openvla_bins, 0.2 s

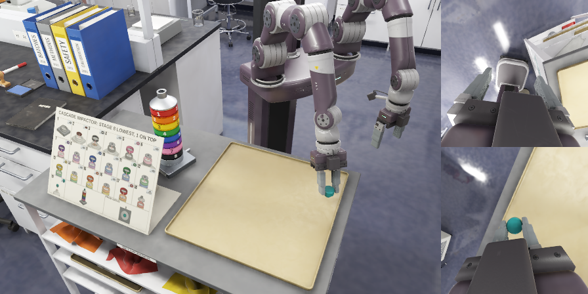R 329 127 1103, 10 95 30, -99 13 -9, 32. L 568 -29 1241, 4 78 62, -87 33 -36, 94. Base. Camera 877, -4 -78 -62

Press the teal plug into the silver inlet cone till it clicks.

128 128 128 128 128 128 65 128 128 128 128 128 128 255 128 128 128
